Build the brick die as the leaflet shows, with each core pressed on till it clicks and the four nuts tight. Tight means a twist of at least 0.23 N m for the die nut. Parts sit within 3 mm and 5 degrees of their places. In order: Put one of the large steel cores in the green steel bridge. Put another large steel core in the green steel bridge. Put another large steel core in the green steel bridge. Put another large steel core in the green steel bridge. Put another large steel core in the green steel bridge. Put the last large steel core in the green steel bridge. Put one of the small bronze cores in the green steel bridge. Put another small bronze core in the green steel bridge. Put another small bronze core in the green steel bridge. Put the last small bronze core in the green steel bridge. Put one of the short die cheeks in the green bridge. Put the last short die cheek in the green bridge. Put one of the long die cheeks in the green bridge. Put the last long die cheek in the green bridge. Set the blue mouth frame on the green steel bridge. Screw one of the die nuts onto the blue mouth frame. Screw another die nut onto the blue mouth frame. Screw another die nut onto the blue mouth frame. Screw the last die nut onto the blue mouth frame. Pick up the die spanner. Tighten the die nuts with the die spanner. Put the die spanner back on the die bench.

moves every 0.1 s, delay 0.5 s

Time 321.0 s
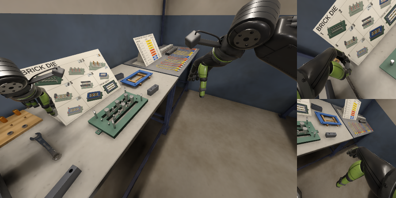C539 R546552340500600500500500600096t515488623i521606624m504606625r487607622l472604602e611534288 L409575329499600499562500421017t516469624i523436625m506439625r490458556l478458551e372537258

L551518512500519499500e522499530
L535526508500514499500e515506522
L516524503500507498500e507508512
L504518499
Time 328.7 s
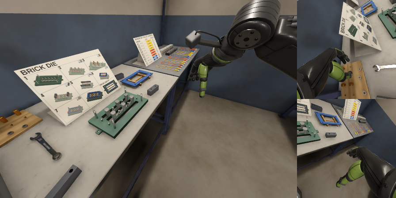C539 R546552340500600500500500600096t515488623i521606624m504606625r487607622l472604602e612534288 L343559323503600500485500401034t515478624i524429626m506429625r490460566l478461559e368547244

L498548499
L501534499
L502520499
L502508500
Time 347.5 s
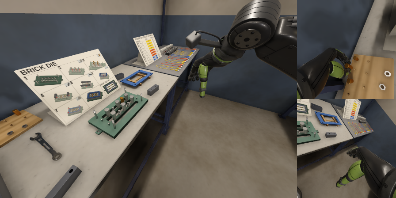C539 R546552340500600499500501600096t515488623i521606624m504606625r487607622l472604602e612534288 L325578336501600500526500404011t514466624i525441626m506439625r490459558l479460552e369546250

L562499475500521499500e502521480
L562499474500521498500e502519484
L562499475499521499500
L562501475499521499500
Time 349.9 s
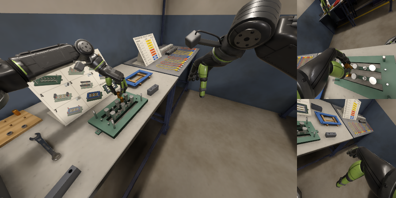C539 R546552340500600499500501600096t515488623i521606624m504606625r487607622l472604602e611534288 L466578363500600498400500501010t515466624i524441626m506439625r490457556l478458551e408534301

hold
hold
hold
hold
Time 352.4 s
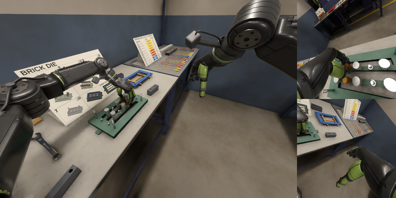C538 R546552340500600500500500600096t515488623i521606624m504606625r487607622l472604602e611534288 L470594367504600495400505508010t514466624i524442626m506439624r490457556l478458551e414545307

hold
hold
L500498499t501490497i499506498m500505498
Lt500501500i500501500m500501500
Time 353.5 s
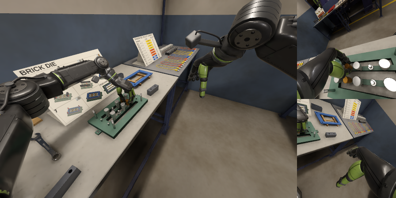C539 R546552340500600500500500600096t515488623i521606624m504606625r487607622l472604602e611534288 L470593366504600494400504508015t514468624i525440626m506437625r490457556l478458551e414544307

Lr500500502l501501504
L499497498
L499493498r500500502
L500486499r500500502
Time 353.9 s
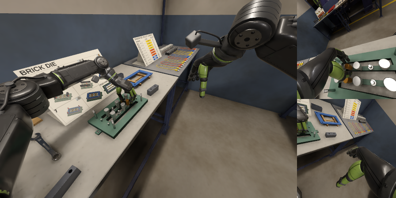C539 R546552340500600500500500600096t515488623i521606624m504606625r487607622l472604602e611534288 L470593366503600494400504508031t514475624i524429625m506429625r490460561l478460555e414544307

L500478499500499500500
L490472493500493500500r500500502
L474469482500482501500e459478473
L458473472500474501500e442477457
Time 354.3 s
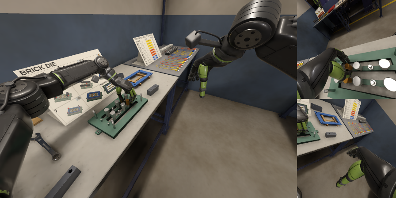C539 R546552340500600499500501600096t515488623i521606624m504606625r487607622l472604602e611534288 L470593366503600494400504508029t515475624i524431626m506431625r490460563l479461559e414544306

L449485465500471500500e439486448
L445495462499471500500e443496441
L447499462499472500500e452503440
L448499463499471500500e459509439
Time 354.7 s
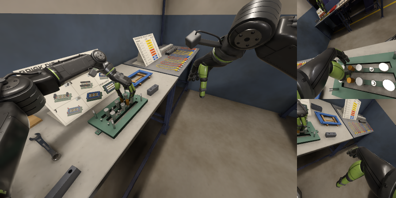C539 R546553340500600499500501600096t515488623i521606624m504606625r487607622l472604602e611534287 L466583364503600494400503500029t515475624i524431626m506431625r491460565l479461559e405537300

L448499463499471501500
L447499462499472501500
L446500462499472501500
L445499464498471501500
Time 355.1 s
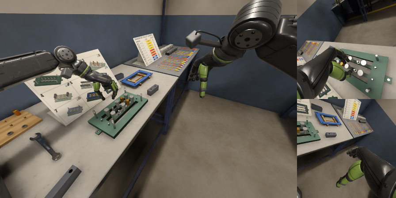C539 R546552340500600500500500600096t515488623i521606624m504606625r487607622l472604602e611534288 L445577350504600496410502457029t515475624i524431626m506431625r491460566l479461559e381534275

L445499467498471501500
L441499472498471502500
L438499480498471502500e501529472
L437499490498471502500e502520485
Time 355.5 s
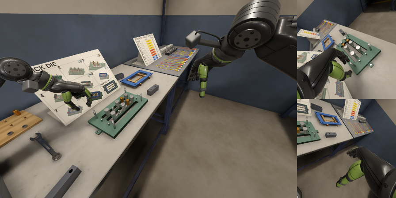C539 R546552340500600499500501600096t515488623i521606624m504606625r487607622l472604602e611534288 L422578334506600498436502423029t515475624i524431626m506431625r491460566l479461559e368546248

L435499498498471502500
L435498503498471502500
L436498505499471502500
L436498506499471502500
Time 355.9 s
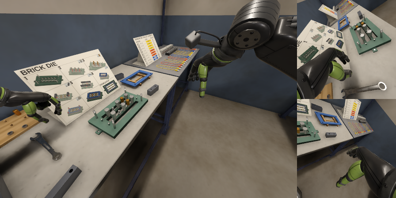C538 R546552340500600500500500600096t515488623i521606624m504606625r487607622l472604602e611534288 L397578321505600499475500403029t515475624i524431626m506431625r491460566l479461559e367561231

L435499506498471502500
L435498507499471502500
L435498507499471503500
L436500507499470503500
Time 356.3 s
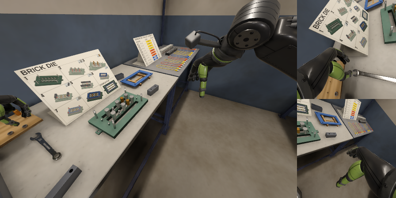C539 R546552340500600500500500600096t515488623i521606624m504606625r487607622l472604602e611534288 L368578320505600500520499402029t515475624i524431626m506431625r491460566l479461559e367563229

L437504507499471502500
L447513506499473502500
L463525504499476503500e505485523
L478529502500483502500e502493516
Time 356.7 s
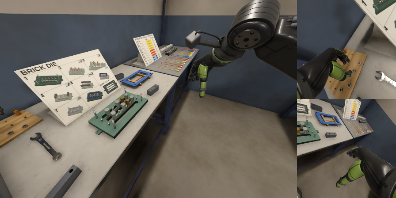C538 R546552340500600500500500600096t515488623i521606624m504606625r487607622l472604602e612534288 L340578323504600501560498420029t515475624i524431626m506431625r491460566l479461559e367557235

L491522500
L499515500500498501500
hold
hold
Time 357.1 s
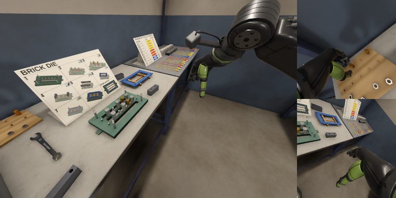C539 R546552340500600500500500600096t515488623i521606624m504606625r487607622l472604602e612534288 L315583326502600500587498451029t515475624i524431626m506431625r491460566l479461559e368549246

hold
hold
hold
L502497499
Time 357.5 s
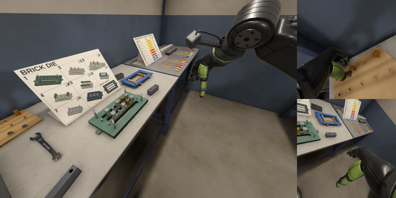C539 R546552340500600500500500600096t515488623i521606624m504606625r487607622l472604602e612534288 L311593326501600500592499461029t515475624i524431626m506431625r491460566l479461559e368549248

hold
L502498499
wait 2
L502504500t500502500i500498500m500498500
L502509499
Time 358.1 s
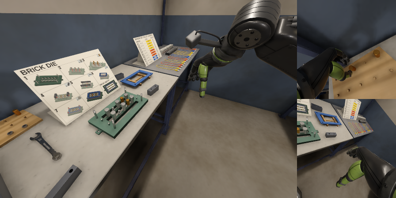C539 R546552340500600500500500600096t515488623i521606624m504606625r487607622l472604602e612534288 L311592326501600500592499461029t515475624i524431626m506431625r491460566l479461559e368549248

L502511499500500501500m500499500
L501510499
L501507499
L501503499
L501501499
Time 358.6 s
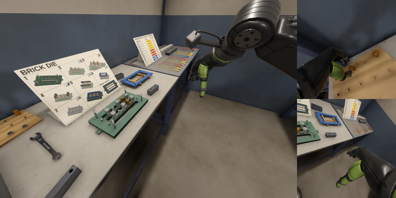C539 R546552340500600500500500600096t515488623i521606624m504606625r487607622l472604602e612534288 L312594327501600500592499461031t515476624i524430626m506430625r491460566l479461559e368550248

hold
hold
hold
Lt500494500i500505500m500505500
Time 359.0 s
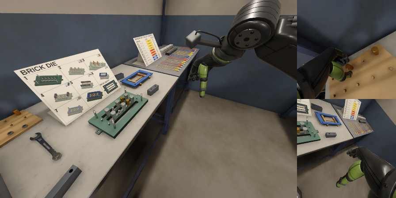C539 R546552340500600500500500600096t515488623i521606624m504606625r487607622l472604602e612534288 L312598327500600500592500461033t515477624i524429626m506429625r491460566l479461559e368550247

hold
Li500506500m500505500
Lt500495500i500506500m500505500
Lt500496500i500506500m500505500
Lt500496500i500506500m500505500
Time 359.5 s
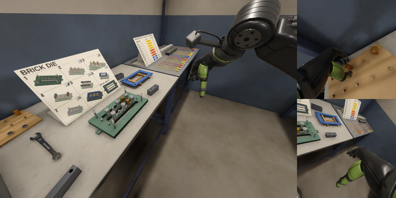C539 R546552340500600500500500600096t515488623i521606624m504606625r487607622l472604602e612534288 L312599326500600500592500461031t515476625i524430626m506430625r491460566l479461559e368551247

Lt500495500i500506500m500505500
Lt500500499i500501500m500502500
Lt501492497i499504498m500503498r499500499
Lt501484495i498507497m500506497r500500497l500499498
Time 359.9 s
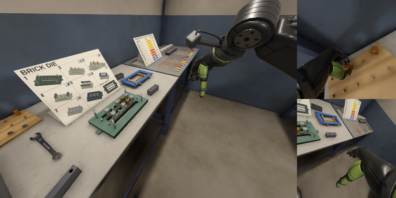C539 R546552340500600500500500600096t515488623i521606624m504606625r487607622l472604602e612534288 L312599326500600500592500461017t515469625i524438626m506437625r491460566l479461559e368551247

Lt502478493i498510496m500508496r500500497l501500497
Lt502480493r500500497l501500497
L501496499i498511496m500509496r500500497l501500498
L501494499r500500497l500500498
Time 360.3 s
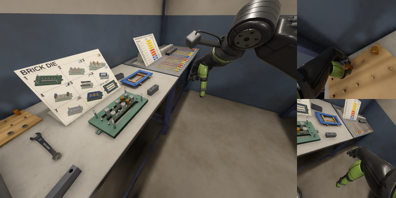C539 R546552340500600500500500600096t515488623i521606624m504606625r487607622l472604602e612534288 L312599326500600500592500461014t515469624i524440626m506440625r490460566l479461559e368551247

L501488499m499509496r500500497l500500498
L501478499
L506464500r500499497l500499498
L516451499
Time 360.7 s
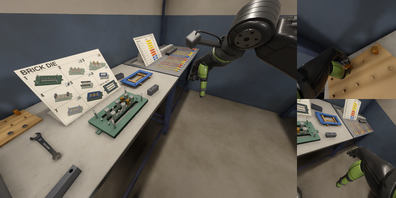C539 R546552340500600500500500600096t515488623i521606624m504606625r487607622l472604602e612534288 L312599326500600500592500461011t515467624i524441625m506440625r490460562l479461556e368550247

L532453498499501500500
L551467498r499499499l500499499
L563482497
L566493497
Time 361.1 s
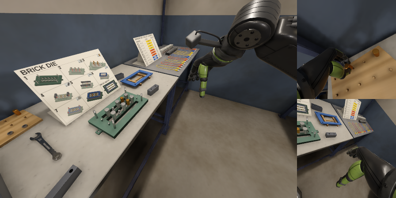C539 R546552340500600499500501600096t515488623i521606624m504606625r487607622l472604602e612534288 L313590326500600500592500461011t515466624i524441625m506440625r491460559l479461553e368549247

L569498497r500499499l500499499
L570500497500501499500
L569499498
L569500498e503486512
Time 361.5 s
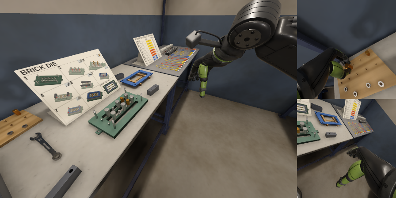C539 R546552340500600499500501600096t515488623i521606624m504606625r487607622l472604602e612534288 L332575326499600500592501460011t515466624i524441625m506440625r490459557l479459552e367550244

L570499502e505478520
L569499507e509472529
L568500513e515469539
L566499520499501499500e521467545
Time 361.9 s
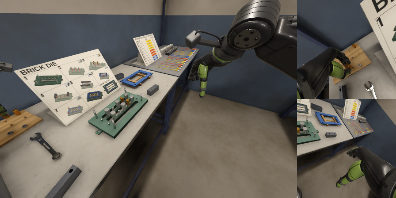C539 R546552340500600499500501600096t515488623i521606624m504606625r487607622l472604602e612534288 L361575325499600500592501460011t515466624i524441625m506440625r490458556l478458551e367550243

L565499525e528468550
L563500527e534471550
L563500527
L562499527500501499500e545478546
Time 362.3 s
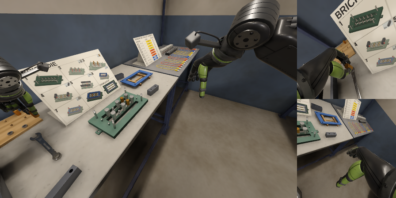C539 R546552340500600500500500600096t515488623i521606624m504606625r487607622l472604602e611534288 L390575328499600500592501460011t515466624i524441625m506440625r490458556l478458551e371539255

L562499527e551476541
L562500527e554483539
L555507525e549496535
L544519520
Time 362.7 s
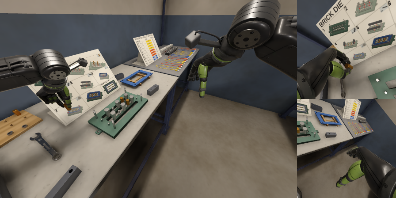C539 R546552340500600499500501600096t515488623i521606624m504606625r487607622l472604602e611534288 L418575340499600499591500459011t515466624i524441625m506440625r490458556l478458551e385526277

L528524512t501482494r500499499
L511522504
L501515500
L498507499
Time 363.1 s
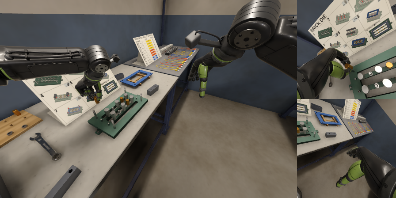C539 R546552340500600500500500600096t515488623i521606624m504606625r487607622l472604602e611534288 L444577352499600499591500459011t515466624i524441625m506440625r490458556l478458551e407520295

hold
hold
hold
hold
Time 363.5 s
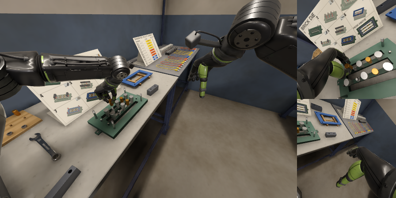C539 R546553340500600499500501600096t515488623i521606624m504606625r487607622l472604602e611534288 L452586355500600499591500459011t515467624i523441625m506440625r490457556l478458551e414524301

hold
L498499498
hold
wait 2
L500502499501500502500
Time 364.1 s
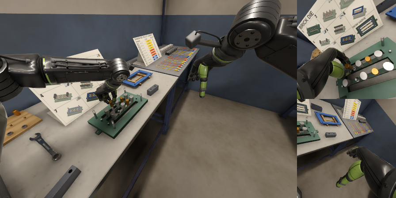C539 R546552340500600500500500600096t515488623i521606624m504606625r487607622l472604602e611534288 L452587356500600499591500458011t515467624i523441625m506440625r490457556l478458551e414524301

L501505499501500503500
L501506499
L500507499
L500509499
L499510499
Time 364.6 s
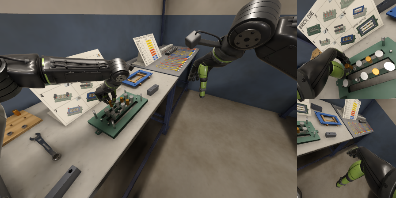C539 R546552340500600499500501600096t515488623i521606624m504606625r487607622l472604602e611534288 L451587355500600499591500459011t515467624i523441625m506440625r490457556l478458551e414524301

L499509499
L499509499
L500508499e501502501
L500510499e502502501
